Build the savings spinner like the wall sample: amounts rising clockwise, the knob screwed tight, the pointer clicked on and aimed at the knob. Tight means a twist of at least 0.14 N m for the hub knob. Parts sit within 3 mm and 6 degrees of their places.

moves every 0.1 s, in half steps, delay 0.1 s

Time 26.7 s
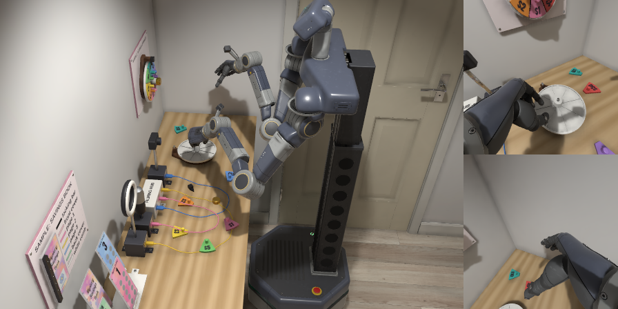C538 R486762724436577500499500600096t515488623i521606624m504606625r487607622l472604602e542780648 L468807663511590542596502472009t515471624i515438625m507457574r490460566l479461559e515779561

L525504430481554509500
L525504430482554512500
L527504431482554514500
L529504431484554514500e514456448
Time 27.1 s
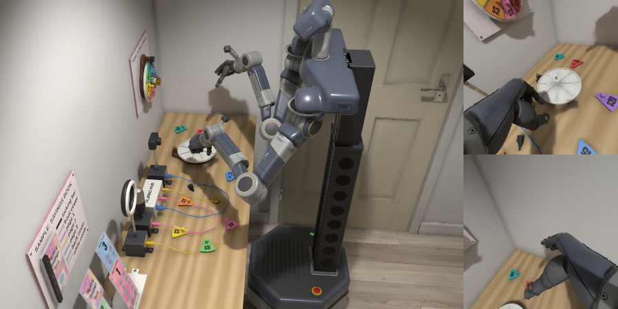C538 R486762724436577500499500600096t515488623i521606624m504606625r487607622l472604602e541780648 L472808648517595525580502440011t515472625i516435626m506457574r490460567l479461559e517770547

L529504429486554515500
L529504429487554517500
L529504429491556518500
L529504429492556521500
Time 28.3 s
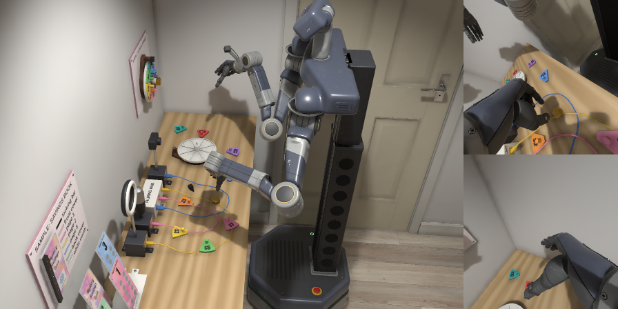C538 R486762723436577500499500600096t515488623i521606624m504606625r487607622l472604602e541780648 L489812597482598507467501406011t515472625i516435626m506457574r490460567l479461559e546759523

L526506424510554517500e534492490
L526508424512554518500e527488491
L524514424512556516500
L523518430513554514500
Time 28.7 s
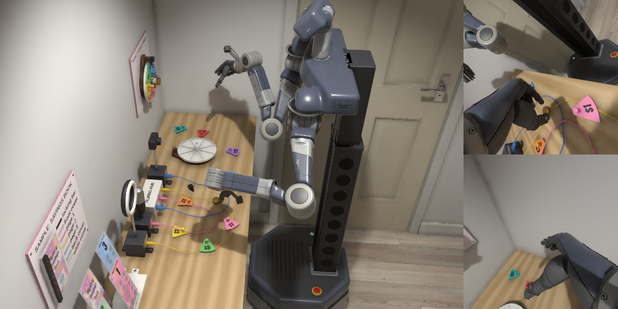C538 R486762724436577500499500600096t515488623i521606624m504606625r487607622l472604602e541780648 L495813581475594524433501426011t515472625i516435626m506457574r490460567l479461559e555758520

L515526450511544511500
L509532475509532506500
L504522493505518503500
hold
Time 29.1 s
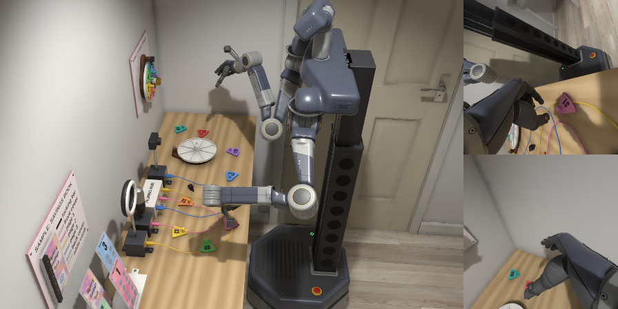C538 R486762723436577500499500600096t515488623i521606624m504606625r487607622l472604602e541780648 L498819570478589541412500452011t515472625i516435626m506457574r490460567l479461559e556759521

hold
L501498502498500499500
hold
hold
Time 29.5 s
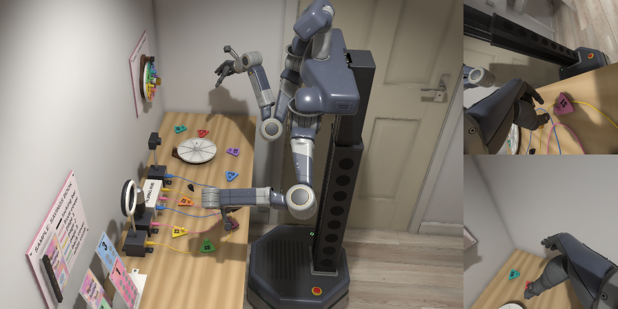C538 R486762724436577500500500600096t515488623i521606624m504606625r487607622l472604602e541780648 L498820570478588542411500454011t515472625i516435626m506457574r490460567l479461559e555760521

hold
hold
hold
L501500502
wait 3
L501512502
L501528504e493506504
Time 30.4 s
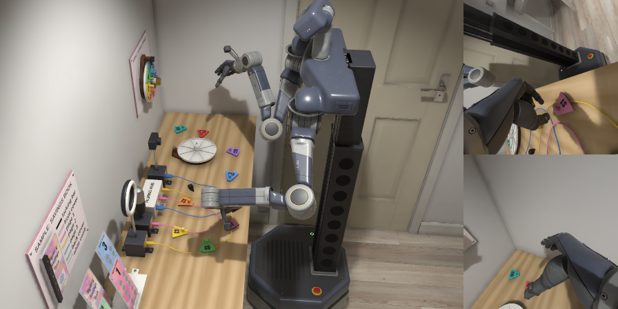C538 R486762724436577500500500600096t515488623i521606624m504606625r487607622l472604602e541780648 L498820570478588542411500454011t515472625i516435626m506457574r490460567l479461559e555760521

L499542510
L498548514
L497538512
L497520510
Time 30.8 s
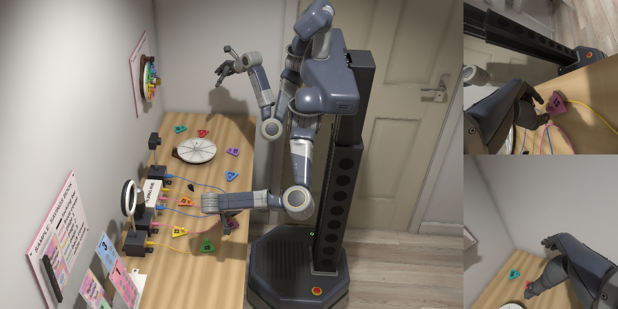C538 R486762723436577500500500600096t515488623i521606624m504606625r487607622l472604602e542780648 L497828572479588542411500454011t515472625i516435626m506457574r490460567l479461559e553763523

hold
L501500502
hold
hold
hold
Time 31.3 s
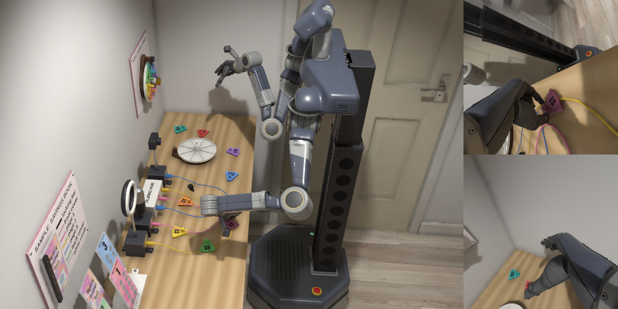C538 R486762723436577500500500600096t515488623i521606624m504606625r487607622l472604602e542780648 L497831573478588542411500454011t515472625i516435626m506457574r490460567l479461559e552765524

L502500501t500493500i500506500
hold
L503500503500498500500t500493500i500506500
Lt500494500i501506500
Lt500499500
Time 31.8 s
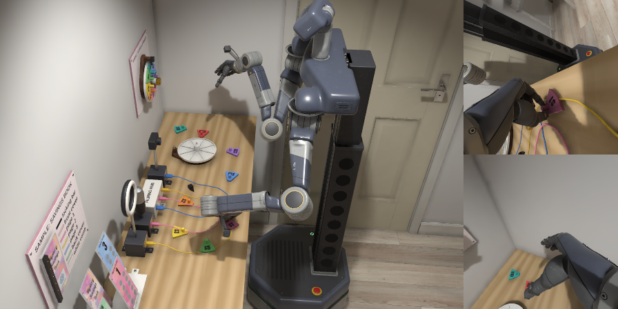C538 R486762724436577500500500600096t515488623i521606624m504606625r487607622l472604602e542780648 L497831573478588542412500453002t515466625i516441626m506457574r490460567l479461559e552765524

L502498501t501495498i501505498m500500499r500500499
L502498501500498500500t501490496i501509496m501500497r500500497l500500498
Lt501488496i501509496
L501486502i501510497m500500497r500500497l501500497
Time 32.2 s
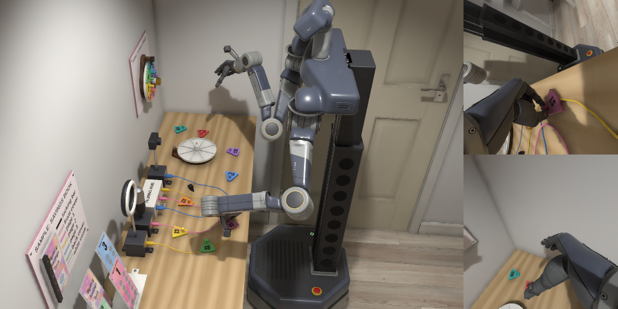C538 R486762724436577500500500600096t515488623i521606624m504606625r487607622l472604602e542780648 L497831573478588542412500453000t515465625i516442625m506457573r490460565l479461558e553765524

L501472504m500500497r500500497
L500450515498494499500m500500497r500500497l501499497e501480488
L496436532496484499500m500500497r500500497e506478487
L489448563496478499500t500493498i501507498m500500497r500500497l500500498e499494498
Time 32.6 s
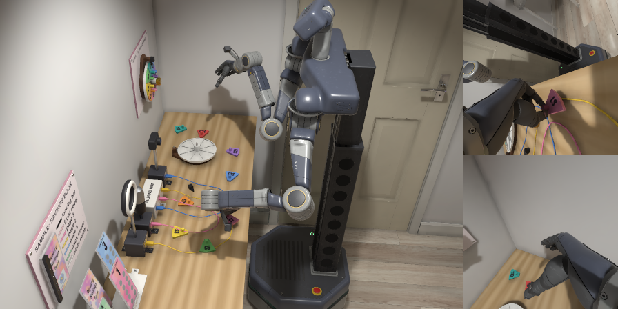C538 R486762723436577500500500600096t515488623i521606624m504606625r487607622l472604602e541780648 L496824575477589540414500449000t515464624i516443626m507457569r490460561l479461555e553763523

L485470589499476498500t501495499i501505499m500500497r500499498l500499498e485514510
L481484603499474498500m500499498l500499499e473520516
L479490604498472499500t501494498i501506498m500499500r499498500l500499500e466520518
L479492604499474498500t501492498i501507497e461520521
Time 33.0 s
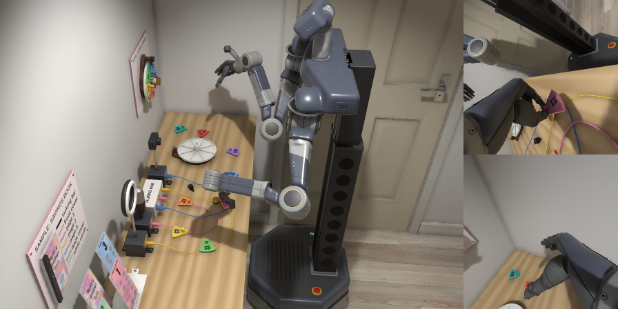C538 R486762724436577500500500600096t515488623i521606624m504606625r487607622l472604602e542780648 L492818594471590533425500434001t515465625i516442626m507456566r490459559l479460553e550764524

L481494603499474498500i501508497m500500499r500499499e454520525
L481494603498474499500t500491497i501509497l500500499e449516528
L481494603498474499500t501490497m500500498r500499498l500499498e442514532
L479492604499472498500i502510497m500500498r500499498e436512537
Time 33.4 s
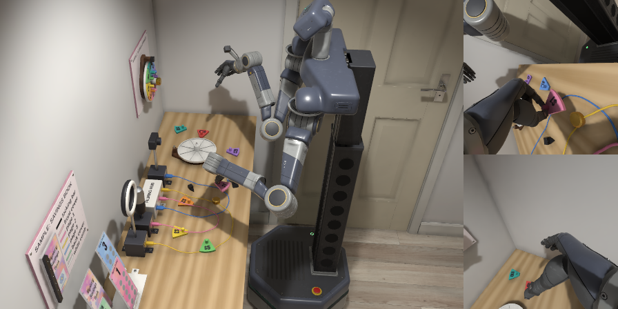C538 R486762723436577500500500600096t515488623i521606624m504606625r487607622l472604602e542780648 L487817615467591525439500421000t515464624i516442626m507456565r490458558l478459553e540767529

L479494604499472498500e432510544
L479494604501474498500m500500498r500499499l500500499e432508552
L479494604501474498500
L479494602499472498500
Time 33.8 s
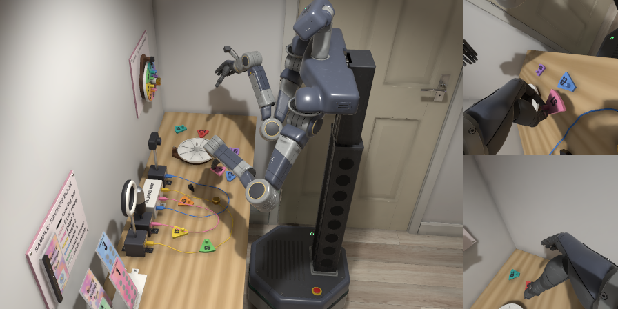C538 R485762724436577500500500600096t515488623i521606624m504606625r487607622l472604602e542780648 L482815638466592518456501410000t515464624i516443626m507455563r490457557l478458551e526769538

L479494602498472499500
L477494603500474500500
L477494603501474498500e443500588
L477496602499472498500e448496594
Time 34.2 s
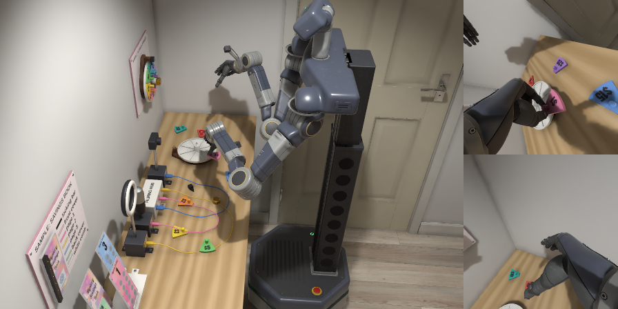C538 R486762724436577500500500600096t515488623i521606624m504606625r487607622l472604602e542780648 L478814660465593510475501403000t515464624i516443626m507455563r490457557l478459551e512771555

L478500600501474498500e458496596
L482516584500476500500
L485530562500480500500
L492534531
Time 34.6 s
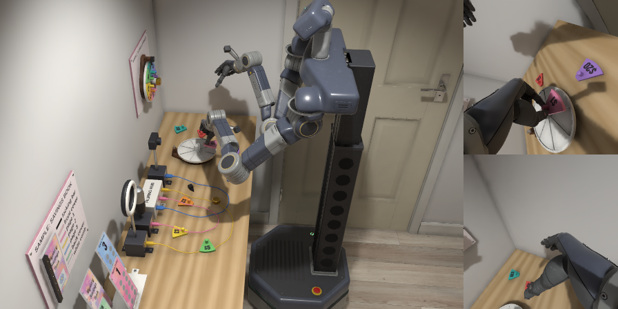C538 R486762724436577500500500600096t515488623i521606624m504606625r487607622l472604602e542780648 L474816679466594503493501400000t515464624i516443626m507455563r490457557l478459551e503770574

L496528507
L499516498t501492498i501509497
Lt501495499i500506498m500500501r500501500l501500501
Li500505498m500500503r500501502l501501502
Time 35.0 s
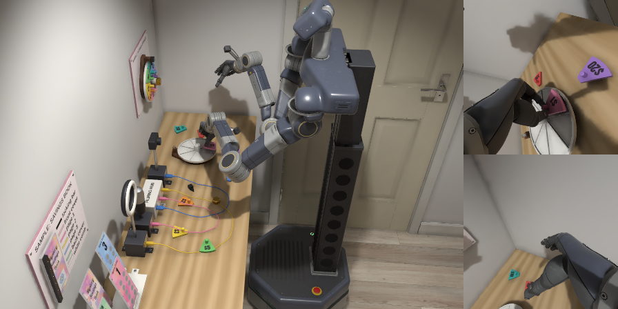C538 R486762724436577500500500600096t515488623i521606624m504606625r487607622l472604602e542780648 L473821682466594502496501400000t515464625i516443626m507455563r490457557l478459551e504772579

Ll501501503
Lm500501503r500501502
Lr500501502
hold
hold
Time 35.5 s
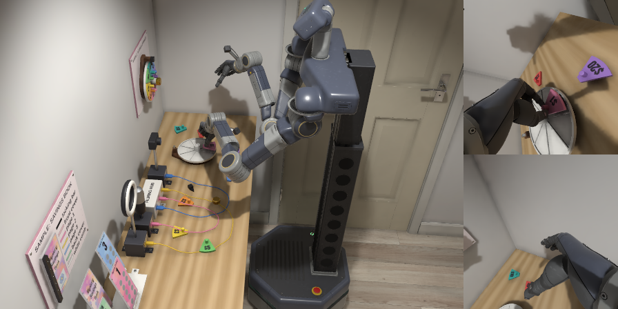C538 R486762724436577500500500600096t515488623i521606624m504606625r487607622l472604602e542780648 L473821682466594502496501400000t516464625i516442626m507456567r490459560l479460554e504772579

hold
hold
L502500499
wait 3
L500502500498500491500
L496508499498502485500
L496512499499502489500
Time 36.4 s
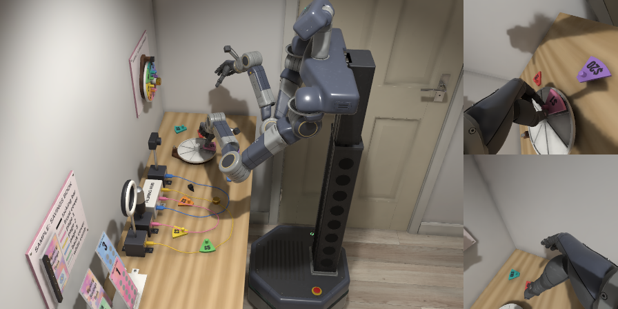C538 R486762724436577500500500600096t515488623i521606624m504606625r487607622l472604602e542780648 L473821682468595502496501400000t516464625i516442626m507457567r490459560l479460554e503772579

L500514500
L500508500501502504500
L499504498501502511500
L501502498500502515500
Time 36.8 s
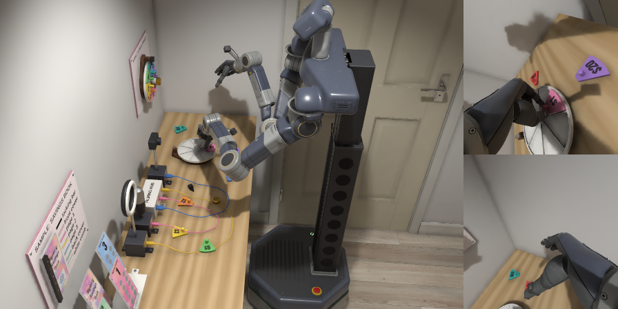C538 R485762724436577500500500600096t515488623i521606624m504606625r487607622l472604602e542780648 L472824682472596502494500400000t516464625i516442626m507457567r490459560l479460554e503772580

L504502499498502514500
L504500499500504508500
hold
L502500499
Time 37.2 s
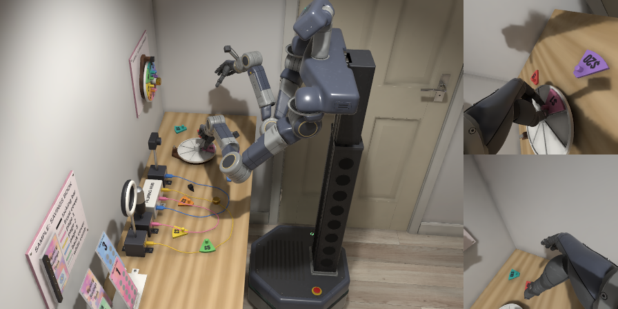C538 R486762724436577500500500600096t515488623i521606624m504606625r487607622l472604602e542780648 L472825681463593503492500400000t516464625i516442626m507456567r490459560l479460554e504773579

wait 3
Lt500497499i500503499m500500501
Lt500499500i500501500m500500501
Lt500502500i500499500m500500499
Lt500503500i500497500m500500499
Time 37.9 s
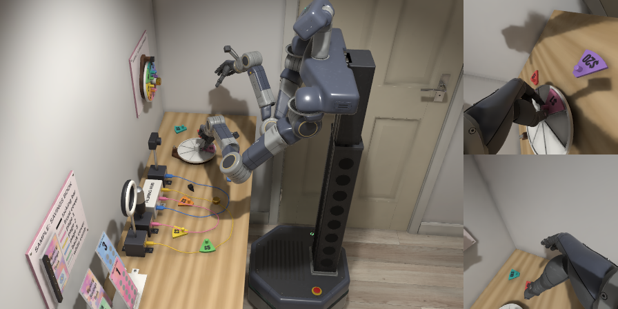C538 R486762724436577500500500600096t515488623i521606624m504606625r487607622l472604602e542780648 L472825681464593503492500400001t516465625i516441626m507457568r490459560l479460554e505773579

Lt500504500i499496500
Lt500504500i499496500m500500502r500500502l500500501
Lm500501503
Lt500499500i500501500m500502504l500500503
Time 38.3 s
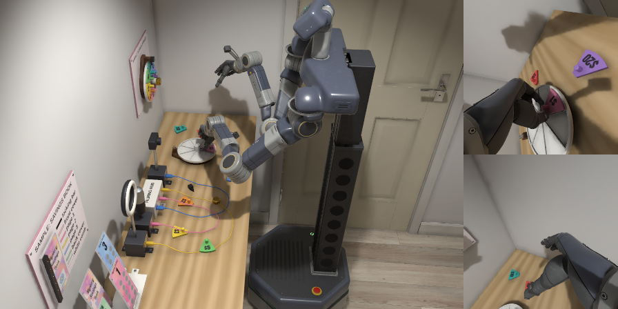C538 R486762724436577500500500600096t515488623i521606624m504606625r487607622l472604602e542780648 L472825681464593503492500400007t515469625i515437626m507457568r490459561l479460555e504773579

L502492499t500502500i500497500m500501503r500500502
L502480499
L500462492500502500500m499500502r499500502l500500502e486478490
L497444481499506496500m499500502r499500502
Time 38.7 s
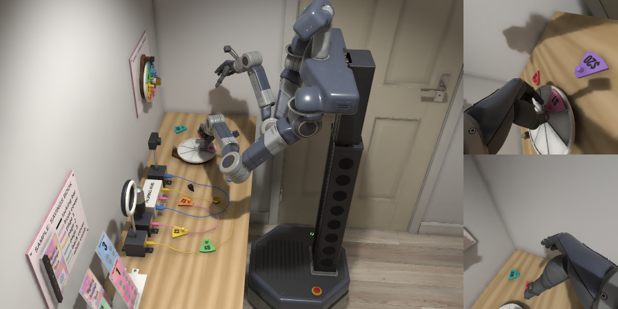C538 R486762724436577500500500600096t515488623i521606624m504606625r487607622l472604602e542780648 L472822681464593503492500400010t515471625i515435626m507458571r490459563l479460557e504773579

L492448452498510491500m500499502
L485466424499514489500m500499501l500501501
L482484406499516487500m500499501r500501501
L481496400497516487500
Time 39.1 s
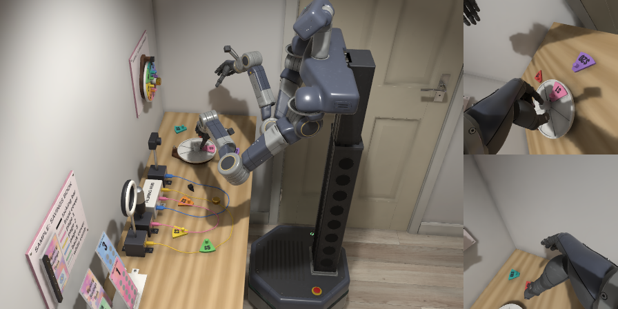C538 R486762724436577500499500600096t515488623i521606624m504606625r487607622l472604602e542780648 L469813669469595505483500401011t515471625i515434626m506457573r490459565l478460559e502768570

L481500400497516487500
L479502401495516486500l501500500e517492453
L479502401495516486500e513486460
L479500401495516488500e511486466
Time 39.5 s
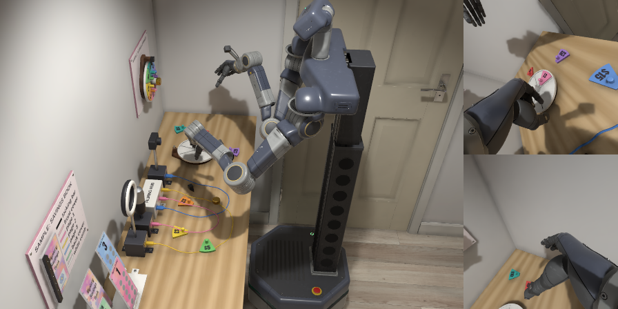C538 R486762724436577500500500600096t515488623i521606624m504606625r487607622l472604602e542780648 L465813647479598506471500404011t515471625i515434626m506457574r490460566l478461559e507767558

L481500402495516488500e509488473
L480502404495516488500e504486478
L480500404495516488500e498480483
L480500404493516488500e495478488
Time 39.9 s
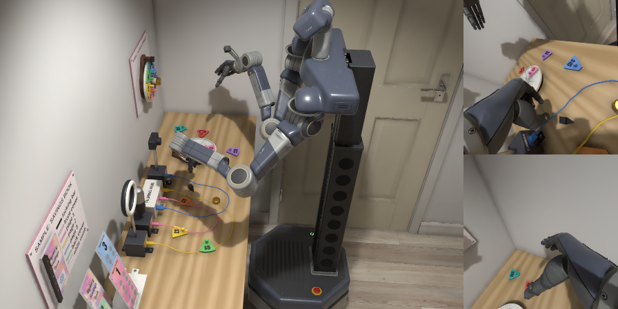C538 R486762724436577500500500600096t515488623i521606624m504606625r487607622l472604602e542780648 L460814625489599505460500408011t515471625i515434626m506457574r490460566l479461559e510764551

L480504404492514490500e489476493
L482510406492516490500e488478499
L487518426494514490500e485484509
L492528461496510493500
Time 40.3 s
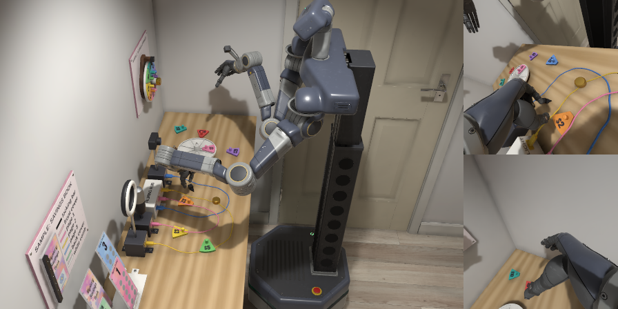C538 R486762724436577500499500600096t515488623i521606624m504606625r487607622l472604602e542780648 L456815604497600502449500414011t515471625i515434626m506457574r490460566l479461559e508760548

L497524487
L502512499496502499500
hold
hold
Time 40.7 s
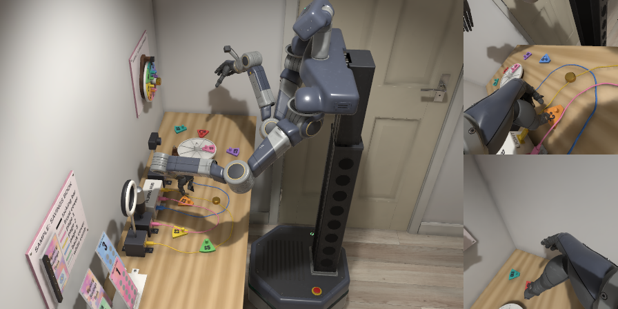C538 R485762724436577500500500600096t515488623i521606624m504606625r487607622l472604602e542780648 L455820601500600500446500416011t515471625i515434626m506457574r490460566l479461559e507759551

L502498501
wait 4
L501498502
hold
hold
L504500501
L508512500
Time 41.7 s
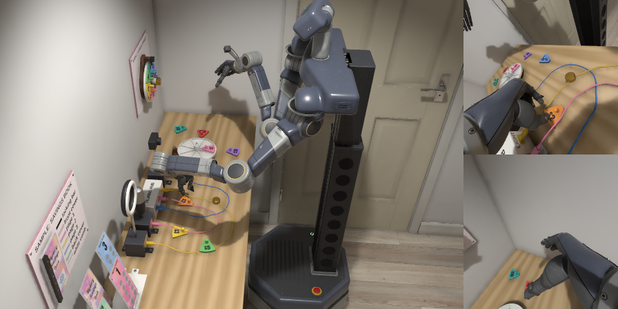C538 R486762724436577500500500600096t515488623i521606624m504606625r487607622l472604602e542780648 L455819601500600500446500416011t515471625i515434626m506457574r490460566l479461559e506759551

L511526497
L512540495
L512548495502502501500
L509538498
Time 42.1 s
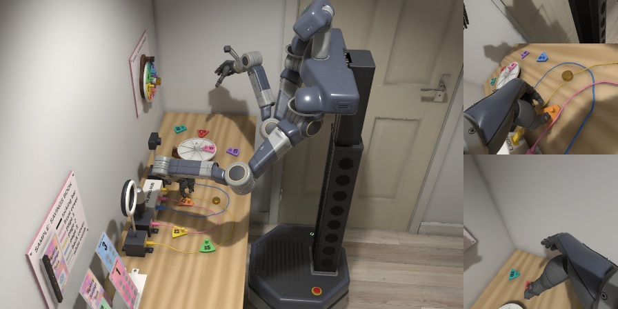C538 R486762724436577500500500600096t515488623i521606624m504606625r487607622l472604602e542780648 L456823600500600500447500416011t515471625i515434626m506457574r490460566l479461559e508762551

L504522501500500500500
L501510502
hold
hold
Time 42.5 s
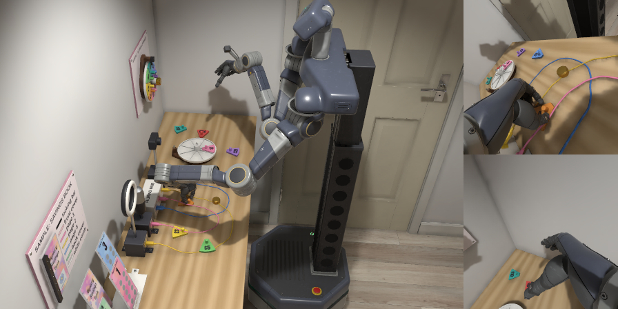C538 R486762724436577500500500600096t515488623i521606624m504606625r487607622l472604602e542780648 L457831600500600500446500416011t515471625i515434626m506457574r490460566l479461559e509765553

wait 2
L502496499t500493500i501506500
hold
L502498499500498500500t500493499i501507499
Lt500494499i500507499
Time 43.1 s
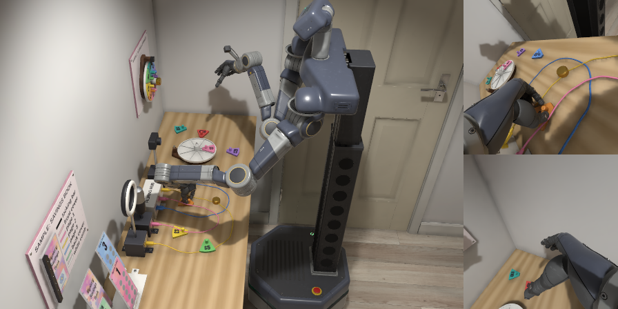C538 R486762724436577500500500600096t515488623i521606624m504606625r487607622l472604602e542780648 L457831600500600500446500416004t515467625i516438626m506457574r490460566l479461559e509765552

Lt500494500i500506500
Lt500496499i500504499
Lt501492497i501507497m500500498r500500498l500500498
L501498502500498500500t501490496i502509496m500500497r500500497
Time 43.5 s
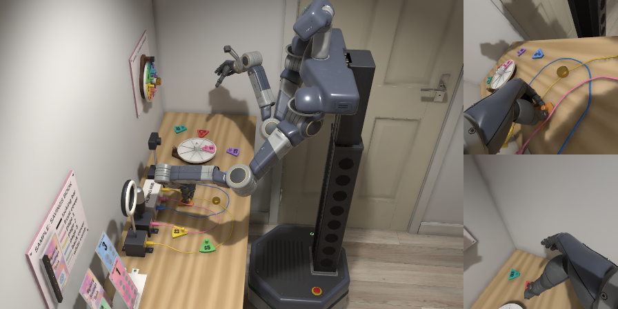C538 R486762724436577500500500600096t515488623i521606624m504606625r487607622l472604602e542780648 L457831599500600500447500415000t515464625i516441626m506457574r490460566l479461559e509765552

L503486503500500500500t501488496i502511496m500500497l501500497e497490495
L503472503499498502500i502510497m500500497r500500497
L503458505499478502500t501489497m500500497r500500497l501499498
L505448512501456502500m500500497l501500498
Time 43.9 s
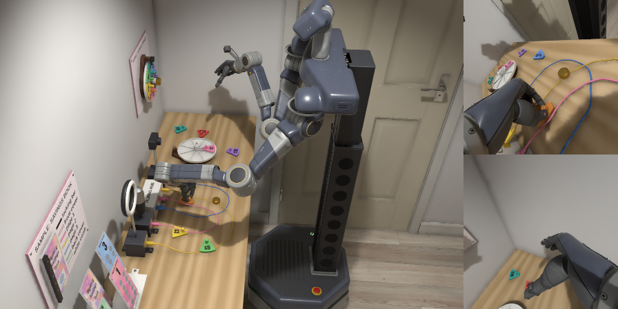C538 R485762724436577500500500600096t515488623i521606624m504606625r487607622l472604602e542780648 L457828600500600500448500415000t515463624i516442625m506457571r490460562l479461556e509763551

L507452527501444502500i501511497m500500497r500499497l500500498
L510464542499442502500e537512469
L510478554499444502500m500500497r500499497l500500498e532514480
L511486559499444504500e530518487
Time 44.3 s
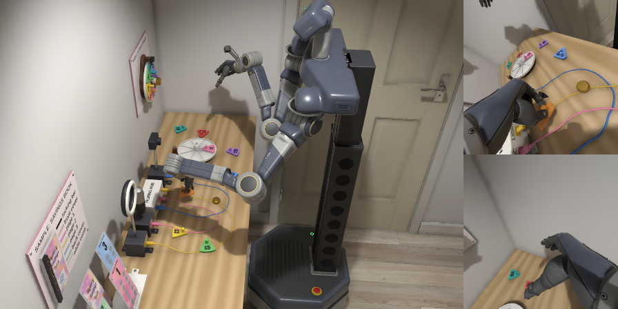C538 R486762723436577500500500600096t515488623i521606624m504606625r487607622l472604602e542780648 L458819605498600500483500402000t515463625i516441626m506456567r490459559l479460554e517766542

L511492561499442504500m500500497r500499498l500499498e524518494
L511494559499442502500e515514500
L513494559499442502500
L513494561499444504500m500499499r500499499l500499499
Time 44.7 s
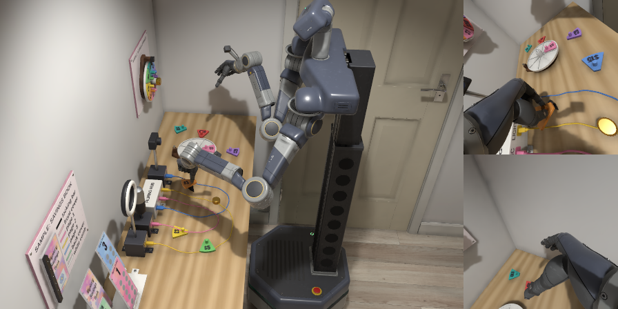C538 R486762724436577500500500600096t515488623i521606624m504606625r487607622l472604602e542780648 L460817617496600498525499403000t515463625i516442626m507456564r490458557l478459552e522769541

L511494561499444504500
L511494561499442502500
L511494561499442502500
L509494558497442503500
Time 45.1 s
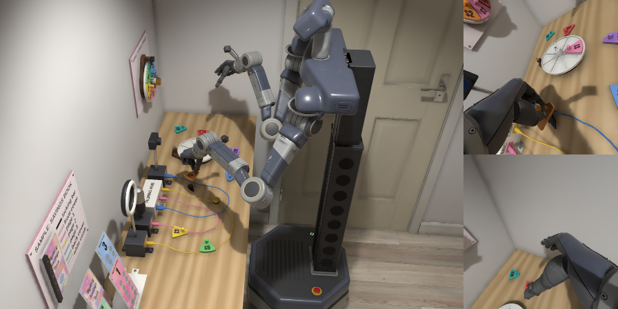C538 R486762724436577500500500600096t515488623i521606624m504606625r487607622l472604602e542780648 L462816630496600495563499422000t515463625i516442626m507455563r490457556l478458551e521774546

L507494558497442503500
L509494558498442501500e461514583
L509494558496442501500e457504590
L509494558496442501500e457498598
